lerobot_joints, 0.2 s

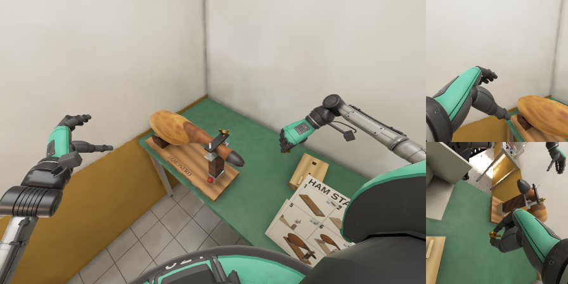R joints 14 63 -18 78 103 -82 -110, 400 -421 214, 19 1 -98, -15 99 -2, 5, tips 15 32 124, 16 60 126, 7 45 63, -11 42 56, -22 42 51. L joints -13 30 -2 130 -3 -31 67, 492 210 389, 71 -42 -57, -71 -41 -58, 93, tips 15 7 124, 21 -100 125, 4 -101 126, -12 -101 122, -27 -99 105. Torso joints 448. Base. Head -16 48. Camera 77 -22 725, 64 -18 -74, -27 -96 0
{"right_j1.pos": 13.8, "right_j2.pos": 63.4, "right_j3.pos": -17.7, "right_j4.pos": 77.9, "right_j5.pos": 102.5, "right_j6.pos": -82.3, "right_j7.pos": -110.5, "right_grip.pos": 5, "right_thumb_x.pos": 15.0, "right_thumb_y.pos": 32.4, "right_thumb_z.pos": 124.3, "right_index_x.pos": 15.5, "right_index_y.pos": 59.7, "right_index_z.pos": 125.8, "right_middle_x.pos": 6.6, "right_middle_y.pos": 45.2, "right_middle_z.pos": 63.1, "right_ring_x.pos": -10.5, "right_ring_y.pos": 42.4, "right_ring_z.pos": 56.2, "right_little_x.pos": -22.2, "right_little_y.pos": 41.8, "right_little_z.pos": 50.9, "left_j1.pos": -13.1, "left_j2.pos": 29.5, "left_j3.pos": -2.5, "left_j4.pos": 130.0, "left_j5.pos": -3.1, "left_j6.pos": -31.4, "left_j7.pos": 66.9, "left_grip.pos": 97, "left_thumb_x.pos": 15.4, "left_thumb_y.pos": 7.1, "left_thumb_z.pos": 124.4, "left_index_x.pos": 20.7, "left_index_y.pos": -100.2, "left_index_z.pos": 125.4, "left_middle_x.pos": 4.3, "left_middle_y.pos": -101.1, "left_middle_z.pos": 125.8, "left_ring_x.pos": -12.5, "left_ring_y.pos": -101.3, "left_ring_z.pos": 121.6, "left_little_x.pos": -27.4, "left_little_y.pos": -99.5, "left_little_z.pos": 104.9, "t1.pos": 447.8, "forward.pos": 0.0, "left.pos": 0.0, "turn_left.pos": 0.0, "pan.pos": -15.9, "tilt.pos": 48.0}

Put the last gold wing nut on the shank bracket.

{"right_j1.pos": 16.7, "right_j2.pos": 64.1, "right_j3.pos": -17.3, "right_j4.pos": 85.1, "right_j5.pos": 102.4, "right_j6.pos": -83.5, "right_j7.pos": -101.8, "right_grip.pos": 0, "right_thumb_x.pos": 16.5, "right_thumb_y.pos": 41.9, "right_thumb_z.pos": 121.8, "right_index_x.pos": 17.1, "right_index_y.pos": 51.0, "right_index_z.pos": 123.2, "right_middle_x.pos": 6.5, "right_middle_y.pos": 45.2, "right_middle_z.pos": 63.2, "right_ring_x.pos": -10.7, "right_ring_y.pos": 42.6, "right_ring_z.pos": 56.1, "right_little_x.pos": -21.7, "right_little_y.pos": 41.9, "right_little_z.pos": 51.6, "left_j1.pos": -13.1, "left_j2.pos": 29.6, "left_j3.pos": -2.5, "left_j4.pos": 129.9, "left_j5.pos": -3.0, "left_j6.pos": -31.4, "left_j7.pos": 66.9, "left_grip.pos": 97, "left_thumb_x.pos": 15.3, "left_thumb_y.pos": 7.2, "left_thumb_z.pos": 124.4, "left_index_x.pos": 20.6, "left_index_y.pos": -100.2, "left_index_z.pos": 125.5, "left_middle_x.pos": 4.3, "left_middle_y.pos": -100.9, "left_middle_z.pos": 125.8, "left_ring_x.pos": -12.6, "left_ring_y.pos": -101.5, "left_ring_z.pos": 121.6, "left_little_x.pos": -28.0, "left_little_y.pos": -100.9, "left_little_z.pos": 104.3, "t1.pos": 447.6, "forward.pos": -0.1, "left.pos": -0.1, "turn_left.pos": 0.0, "pan.pos": -15.9, "tilt.pos": 48.0}
